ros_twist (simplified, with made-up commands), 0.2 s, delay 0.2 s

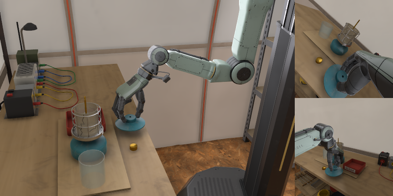R 519 140 73, 0 0 -100, 89 46 0, 40, tips 20 26 149, 31 86 150, 8 85 150, -13 51 67. Base. Camera 407 1183 698, 4 -89 -46, -100 -6 2

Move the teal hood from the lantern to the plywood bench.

twist: {linear: {x: 0.001, y: 0.004, z: -0.002}, angular: {x: 0.00, y: 0.00, z: 0.00}}
gripper: {position: 0.025}
thumb: {thumb_x: 0.000, thumb_y: 0.000, thumb_z: 0.000}
index: {index_x: 0.000, index_y: 0.000, index_z: 0.000}
middle: {middle_x: 0.000, middle_y: 0.000, middle_z: 0.000}
ring: {ring_x: 0.000, ring_y: 0.000, ring_z: 0.000}
cmd_vel: {linear: {x: 0.000, y: 0.000}, angular: {z: 0.00}}
